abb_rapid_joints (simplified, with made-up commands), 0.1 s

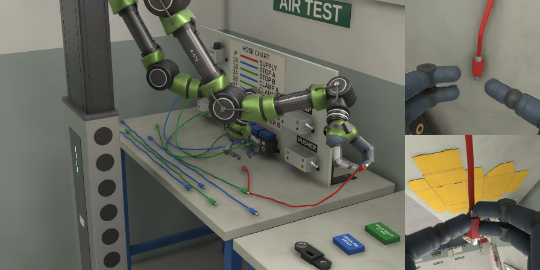R joints 48 25 83 -50 -100 -44, 390 -770 1103, 12 -67 -73, 99 2 14, 3, tips 0 -9 126, 12 10 131, -12 12 131. L joints -47 21 65 12 -111 32, 414 -137 903, 22 -3 -98, -93 30 -22, 24, tips 0 21 129, 12 -20 130, -12 -20 131. Torso joints 791. Base. Camera -695 -1898 1776, 44 83 -35, 88 -47 -1
T_ROB_R: MoveAbsJ [48.5,25.0,82.9,-50.1,-99.7,-43.7], v10, fine, tool0;
T_ROB_R: g_MoveTo 3.2;
T_ROB_R: Set_thumb [0.0,-9.4,126.4];
T_ROB_R: Set_index [11.5,10.0,130.6];
T_ROB_R: Set_middle [-11.5,11.7,131.4];
T_ROB_L: MoveAbsJ [-46.7,21.3,64.9,12.1,-111.1,31.7], v10, fine, tool0;
T_ROB_L: g_MoveTo 23.6;
T_ROB_L: Set_thumb [0.0,20.8,129.2];
T_ROB_L: Set_index [11.5,-19.7,130.3];
T_ROB_L: Set_middle [-11.5,-20.2,130.8];
Set_torso [791.1];
Set_base [0.0,0.0,0.0];

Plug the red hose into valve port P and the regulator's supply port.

T_ROB_R: g_MoveTo 0.0;
T_ROB_R: Set_thumb [0.0,4.5,116.5];
T_ROB_R: Set_index [11.5,-3.8,122.2];
T_ROB_R: Set_middle [-11.5,-4.3,121.4];
T_ROB_L: MoveAbsJ [-46.6,27.7,48.3,12.6,-105.4,32.3], v800, fine, tool0;
T_ROB_L: g_MoveTo 23.4;
T_ROB_L: Set_thumb [0.0,21.0,129.3];
T_ROB_L: Set_index [11.5,-19.1,129.9];
T_ROB_L: Set_middle [-11.5,-20.1,130.9];
Set_base [0.0,-0.2,0.0];
